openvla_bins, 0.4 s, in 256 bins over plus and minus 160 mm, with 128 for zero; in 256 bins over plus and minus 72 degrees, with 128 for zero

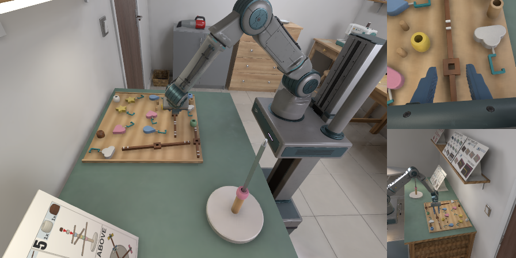R -90 -98 943, -12 14 98, 99 1 12, 41. Base. Camera 597, 8 -76 -64

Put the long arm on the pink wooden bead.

124 137 155 128 127 127 95 128 128 128
